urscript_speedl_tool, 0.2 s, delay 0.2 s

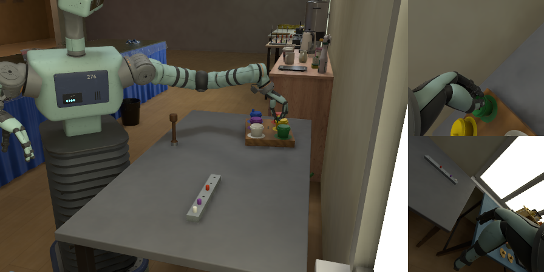R -473 360 841, 0 100 0, 88 0 -47, 81, tips 13 -10 103, 18 89 104, 3 90 105. L 304 449 1415, 0 100 0, -97 0 25, 3, tips 12 -32 104, 20 -46 105, 5 -49 105. Base. Camera 575, 0 35 94, 100 0 0

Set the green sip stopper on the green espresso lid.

speedl(in_tool([0.000, 0.000, 0.000, 0.00, 0.00, 0.00]), a=5) # right
rq_move(0) # right
set_thumb([0.000, 0.000, 0.000]) # right
set_index([0.000, 0.000, 0.000]) # right
set_middle([0.000, 0.000, 0.000]) # right
speedl(in_tool([-0.039, -0.016, 0.001, 0.00, 0.00, 0.00]), a=5) # left
rq_move(255) # left
set_thumb([0.000, 0.000, 0.000]) # left
set_index([0.000, 0.000, 0.000]) # left
set_middle([0.000, 0.000, 0.000]) # left
set_base([0.000, 0.000, 0.00])
